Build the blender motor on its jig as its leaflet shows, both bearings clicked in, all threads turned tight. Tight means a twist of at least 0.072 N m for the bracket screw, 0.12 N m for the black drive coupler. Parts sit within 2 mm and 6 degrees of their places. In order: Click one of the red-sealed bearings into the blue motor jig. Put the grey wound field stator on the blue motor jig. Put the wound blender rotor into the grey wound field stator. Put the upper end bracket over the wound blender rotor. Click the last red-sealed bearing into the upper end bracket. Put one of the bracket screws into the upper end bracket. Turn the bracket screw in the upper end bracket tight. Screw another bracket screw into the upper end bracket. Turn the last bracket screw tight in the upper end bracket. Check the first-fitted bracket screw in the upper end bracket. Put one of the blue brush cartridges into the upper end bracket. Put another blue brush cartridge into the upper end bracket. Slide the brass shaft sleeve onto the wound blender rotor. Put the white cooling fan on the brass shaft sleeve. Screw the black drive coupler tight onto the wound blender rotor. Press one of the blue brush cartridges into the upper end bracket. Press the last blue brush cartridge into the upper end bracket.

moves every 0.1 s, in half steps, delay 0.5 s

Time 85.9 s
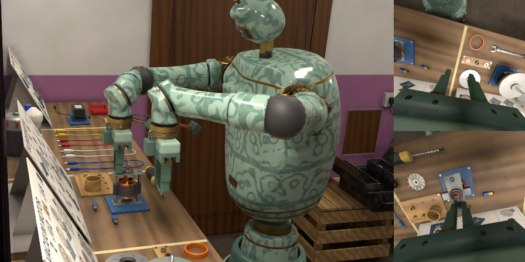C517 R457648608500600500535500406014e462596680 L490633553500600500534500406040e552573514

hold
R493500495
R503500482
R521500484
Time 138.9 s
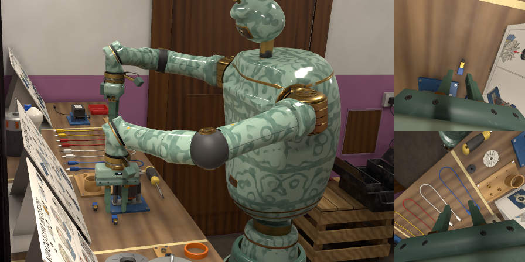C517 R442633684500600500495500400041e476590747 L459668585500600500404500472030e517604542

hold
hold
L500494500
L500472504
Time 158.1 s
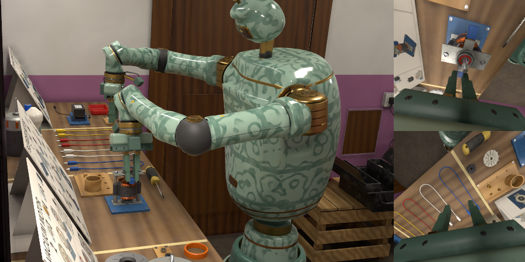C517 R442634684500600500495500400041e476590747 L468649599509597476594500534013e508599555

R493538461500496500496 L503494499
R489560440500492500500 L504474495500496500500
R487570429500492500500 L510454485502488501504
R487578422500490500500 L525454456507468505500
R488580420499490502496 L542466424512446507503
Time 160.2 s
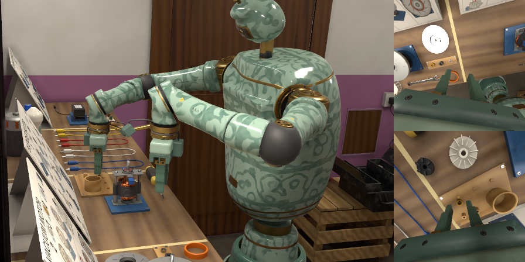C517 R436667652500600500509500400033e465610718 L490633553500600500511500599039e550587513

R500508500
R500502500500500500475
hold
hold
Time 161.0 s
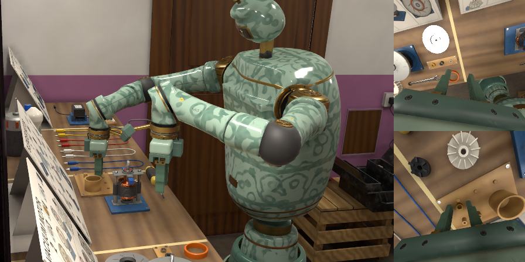C517 R436671652500600500508500400015e465612718 L490633553500600500511500599039e551587513

R530428456502490501500
R548424431502488501500
R558424415500486500500e483462433
R560424411500484500500
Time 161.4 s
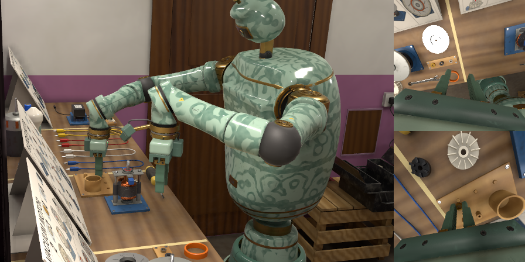C517 R437669651500600500508500400014e465611718 L490633553500600500511500599039e551587513

R559426413500484500500
R559428413500484500500
R559434411499484497500
R558448415499484497500e508466413
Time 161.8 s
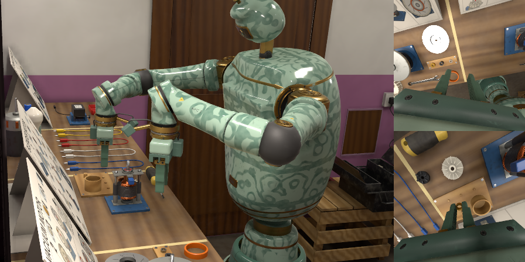C517 R445654639500600500516500401014e461602709 L490633553500600500511500599039e551587513

R546476434500488500500
R532502456499492502500
R514510480
R507506494498498499500
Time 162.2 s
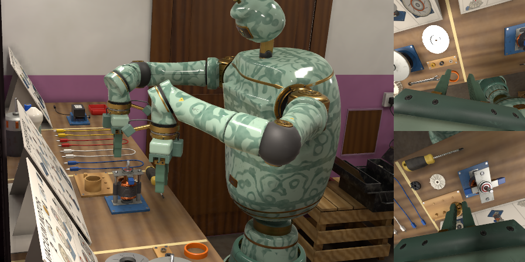C517 R457639620500600500528500404014e460591692 L490633553500600500511500599039e551587513

hold
hold
hold
hold
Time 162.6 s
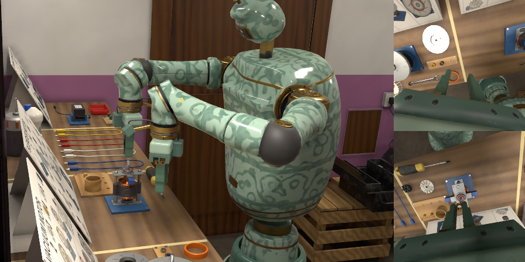C517 R464637610499600501534501406014e462590681 L490633553500600500511500599039e550587513

R499498502
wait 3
R502502501
R502506501
R502510501
R500510500
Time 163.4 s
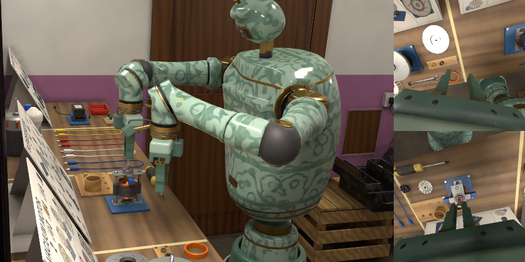C517 R464637610500600500534500406014e462590682 L490633553500600500511500599039e551587513

R500512500
R502510501
R502510501
R500510500
R500512500
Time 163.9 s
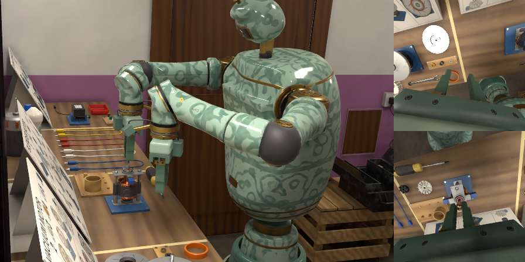C517 R464639610500600500534500406014e462592682 L490633553500600500511500599039e551587513

R502510501
R502510501
R502510501
R500510500
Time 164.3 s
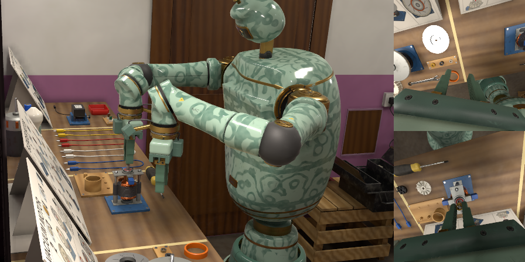C517 R464641610500600500534500406014e462593682 L490633553500600500511500599039e551587513

R500510500
R502510501
R502512501
R502510501
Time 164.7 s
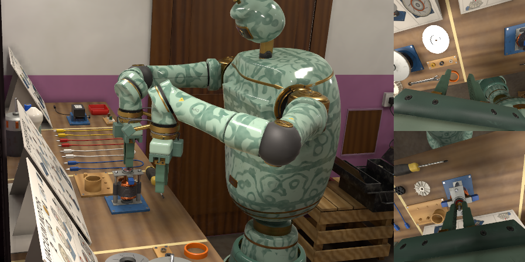C517 R464644610500600500534500406014e462595682 L490633553500600500511500599039e551587513

R502498501
hold
hold
hold
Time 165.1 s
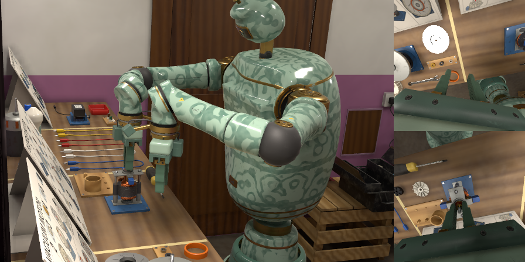C517 R464646610500600500534500406014e462596682 L490633553500600500511500599039e551587513

hold
R500500500
R500500500500500500514
hold
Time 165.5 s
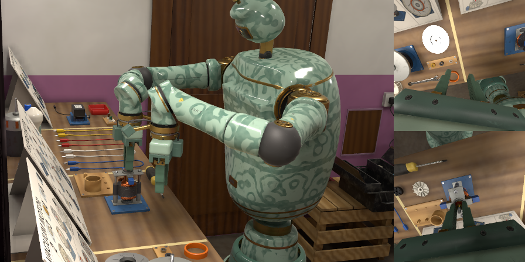C517 R464646609500600500534500406014e462596682 L490633553500600500511500599039e551587513

R501494503501500498500
R501470503
R500448506500500500516
R499450536
R498472572500500500516
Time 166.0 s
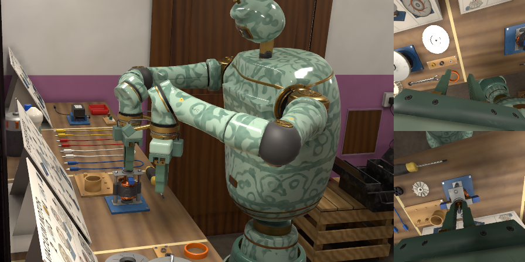C517 R464646609500600500534500406028e462596682 L490633553500600500511500599039e551587513

R493512596e488514592
R495548599500500500508e495542597
R496578590e504562591
R497592580501500498504e512568580
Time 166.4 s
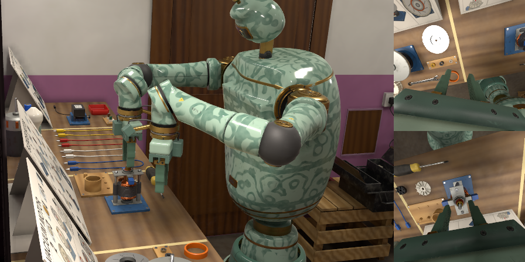C517 R464639611500600500534500406044e461590684 L490633553500600500511500599039e551587513

R497596570e519570569
R498592561e522564560
R499576547502502501500e522550545
R498554533
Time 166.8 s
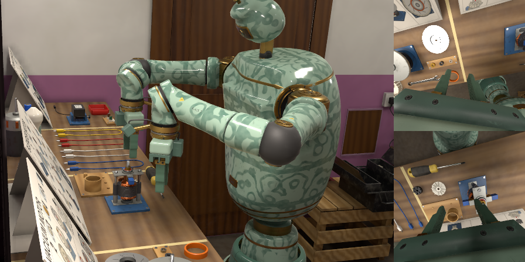C517 R463643629500600499534499406068e460597704 L490633553500600500511500599039e551587513

R500526517
R502508507500500500503
hold
hold
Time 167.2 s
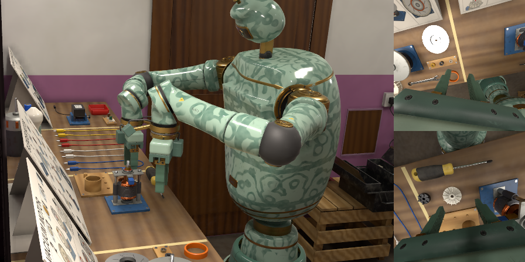C517 R462663643501600500534499406072e464610716 L490633553500600500511500599039e551587513

hold
hold
R503512499
R503524497499498502500
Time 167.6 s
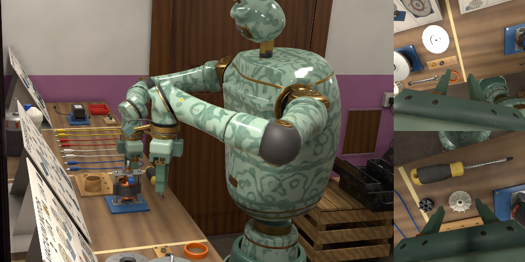C517 R462668646501600500534500406075e466612719 L490633553500600500511500599039e551587513

R503526497
R503518499
R502510501
hold
hold
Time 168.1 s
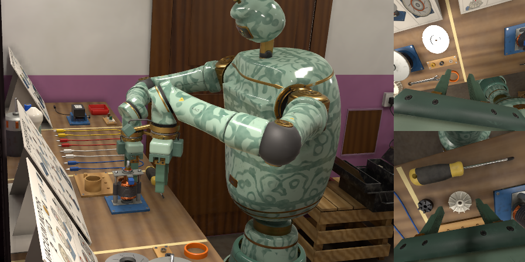C517 R463671646500600500534500406075e466614718 L490633553500600500511500599039e551587513

R500498500500500500476
hold
hold
R502500501
